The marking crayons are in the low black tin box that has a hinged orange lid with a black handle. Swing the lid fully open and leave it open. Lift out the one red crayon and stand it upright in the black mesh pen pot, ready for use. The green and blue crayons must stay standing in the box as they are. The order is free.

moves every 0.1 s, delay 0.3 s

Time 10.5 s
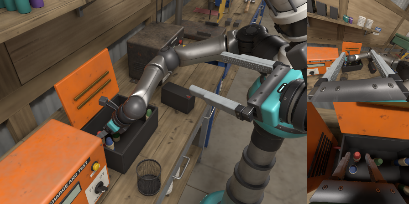C539 R449670410442576530545500589049e513616454 L522562346439519577568463563080e576616295

hold
R499500500500500500494
hold
R500499500500500500494
R500499500500500500494
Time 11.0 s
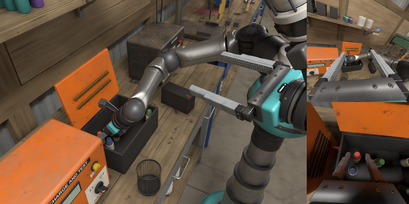C539 R449672411442576530545500589049e513617453 L522562346439519577568463563080e576616295

R500500500500500500494
R500500500500500500494
R500500500500500500494
R500500500500500500494
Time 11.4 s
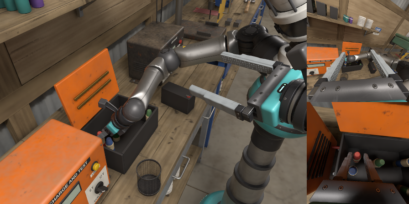C539 R449671411442576530545500589037e513617453 L522562346439519577568463563080e576616295

hold
hold
R500495500500500500494
R500486500
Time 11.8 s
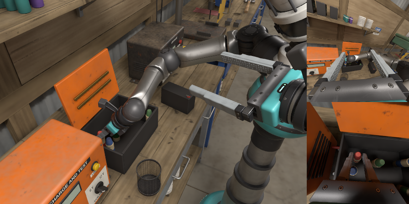C539 R449671411442576530545500589029e513617453 L522562346439519577568463563080e576616295

R500473500
R500460500
R500451500
R500447500
R504449496500498500500e495473500
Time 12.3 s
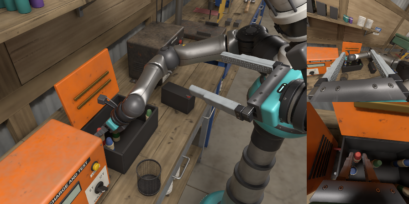C539 R449666411442576530545500589029e512615454 L522562346439519577568463563080e576616295

R512454487500495500500e496472499
R522467476500491500500e497475497
R532486466500487500500
R537500461500486500500e498494489
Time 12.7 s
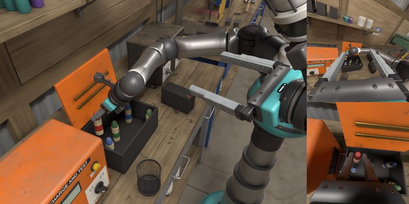C539 R449644410442576529544500590029e510605455 L522562346439519577568463563080e576616295

R538505459500485500500e498495487
R537506458500484500500e498496484
R536507458500483499500
R531506460500482499500
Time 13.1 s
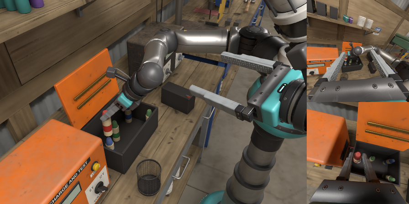C539 R461636397438576518528500596029e509598453 L522562346439519577568463563080e576616295

R524506463500482500500
R514506471500484500500
R507505479499487500500
R502503489499492500500
